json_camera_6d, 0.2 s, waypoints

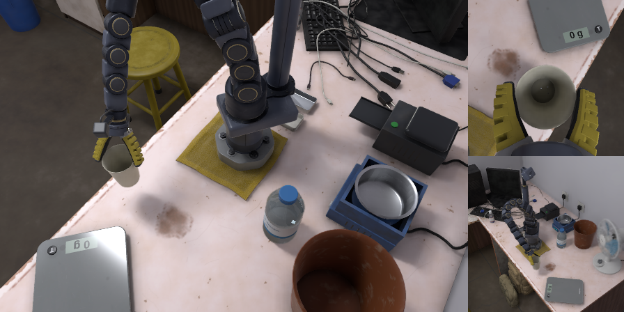R -261 5 824, -8 91 40, -99 -12 8, 66. Camera 872, -1 -54 -84
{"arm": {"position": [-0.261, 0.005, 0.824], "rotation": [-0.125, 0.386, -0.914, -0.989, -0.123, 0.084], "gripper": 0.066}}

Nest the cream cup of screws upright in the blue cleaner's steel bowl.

{"arm": {"position": [-0.231, 0.014, 0.782], "rotation": [0.003, 0.394, -0.919, -1.000, 0.010, 0.001], "gripper": 0.061}}
